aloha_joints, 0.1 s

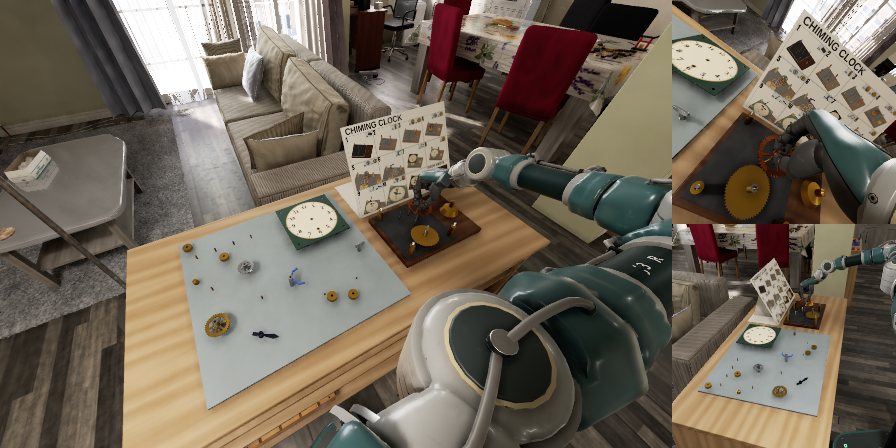R joints 87 119 -106 91 107 -33 -18, 285 -649 135, 7 5 -100, 94 -34 5, 4, tips 15 36 124, 24 55 126, 7 55 125, -10 43 57, -22 42 52. Torso joints 657. Base. Head -49 47. Camera 102 -67 647, 45 -51 -73, -75 -66 0
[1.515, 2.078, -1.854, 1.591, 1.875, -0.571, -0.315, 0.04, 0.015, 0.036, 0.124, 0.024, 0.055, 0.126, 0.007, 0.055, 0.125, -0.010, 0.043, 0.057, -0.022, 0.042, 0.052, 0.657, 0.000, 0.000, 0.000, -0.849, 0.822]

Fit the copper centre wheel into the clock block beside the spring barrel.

[1.515, 2.077, -1.858, 1.591, 1.874, -0.568, -0.315, 0.00, 0.015, 0.043, 0.122, 0.023, 0.050, 0.125, 0.006, 0.052, 0.124, -0.011, 0.042, 0.057, -0.022, 0.041, 0.052, 0.657, 0.000, 0.000, 0.000, -0.847, 0.822]
